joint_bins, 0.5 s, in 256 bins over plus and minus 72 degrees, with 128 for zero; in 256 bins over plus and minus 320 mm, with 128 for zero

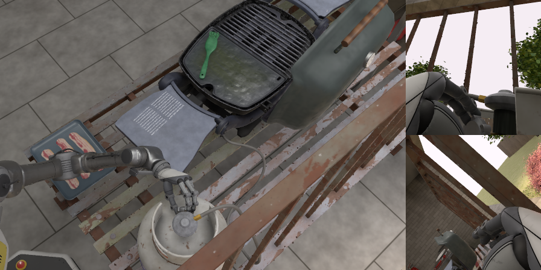R joints 52 50 -4 129 -108 58 -70, 483 -46 675, 0 100 -7, 100 0 0, 104, tips 9 -10 133, 25 112 135, 7 113 135, -11 113 131. L joints 13 33 12 114 101 -40 -9, 640 262 409, 38 -89 -27, -64 -4 -77, 49, tips 13 -16 134, 26 -80 135, 7 -82 135, -11 -44 71. Torso joints 669. Camera 659 -199 1747, 1 48 -88, 100 7 6

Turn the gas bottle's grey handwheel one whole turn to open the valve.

128 128 128 128 128 128 128 255 128 128 128 128 128 128 128 128 128 128 128 128 134 148 113 135 91 119 212 75 130 109 122 127 134 126 127 135 125 128 128 126 128
